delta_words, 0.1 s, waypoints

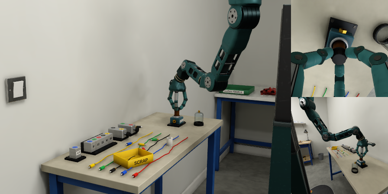R 178 419 1947, 0 100 0, 74 0 -67, 25, tips 0 -21 152, 18 10 153, -18 10 153. Base. Camera 519, 0 18 98, 100 0 0

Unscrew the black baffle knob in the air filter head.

R left 1 cw 9 close 3t500502500i499500500m501499500 B500500499
